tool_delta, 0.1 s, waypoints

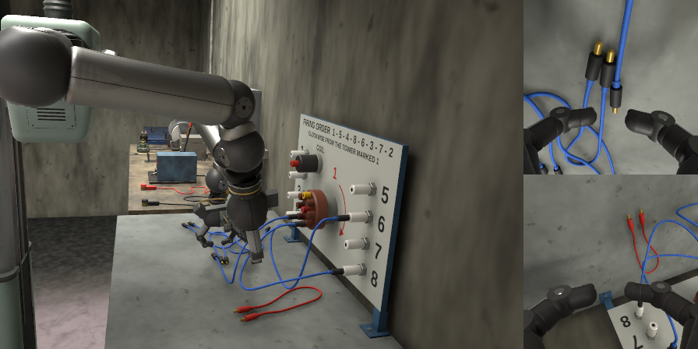R 0 344 810, 11 92 39, -26 -35 90, 24, tips 0 -22 129, 23 100 131, 0 20 130, -23 100 131. L -108 551 1307, 0 98 22, -94 7 -34, 24, tips 0 22 128, 23 -101 131, 0 -20 130, -23 -102 130. Base. Camera 602, 1 23 97, 100 -6 0

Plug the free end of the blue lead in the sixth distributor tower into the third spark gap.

R500500500500500500501t500500500i500503498m500500500r500503497 L498502516500500500501t500500500i500498498m500500500r500499499 B500500500
